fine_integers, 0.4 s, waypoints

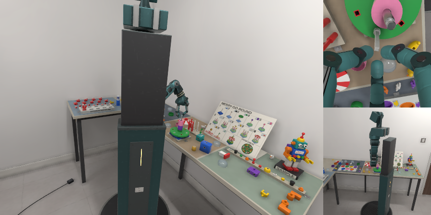R 231 -331 954, 0 0 -100, 39 92 0, 13, tips 0 -15 153, 13 7 152, -13 7 153. Base. Camera -863 81 1391, 92 -22 -32, -20 -98 9
23066,-33108,95429,6229,30778,23,1296,0,-1496,15258,1273,735,15249,-1272,734,15253,0,0,0

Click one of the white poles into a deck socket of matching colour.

23062,-33119,95192,6224,30790,16,5,0,-777,15267,634,355,15270,-632,354,15274,24,0,-6
